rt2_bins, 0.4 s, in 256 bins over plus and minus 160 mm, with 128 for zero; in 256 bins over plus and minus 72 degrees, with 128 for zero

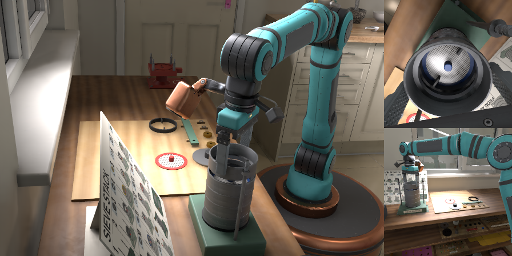R 698 434 207, -1 0 -100, 80 61 -1, 105. Camera 1098 1099 647, -37 -82 -44, -93 37 7

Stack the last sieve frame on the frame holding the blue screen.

0 128 128 121 128 128 128 35
